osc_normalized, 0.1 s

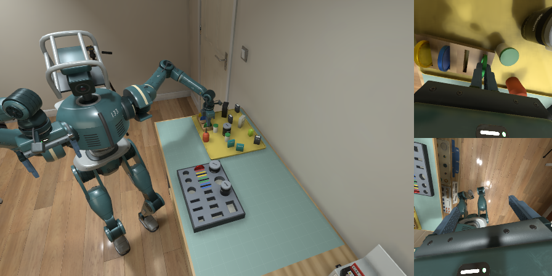R 355 -218 455, 0 0 -100, 0 -100 0, 110. L 137 618 50, -1 0 -100, 91 -41 -1, 6. Base. Camera 1002 -220 984, -54 52 -66, 68 73 2

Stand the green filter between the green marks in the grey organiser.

[0.000, 0.000, 0.000, 0.000, 0.000, 0.000, -1.00, 0.000, 0.000, 0.028, 0.000, 0.000, 0.000, 0.88, 0.000, 0.000, 0.000]
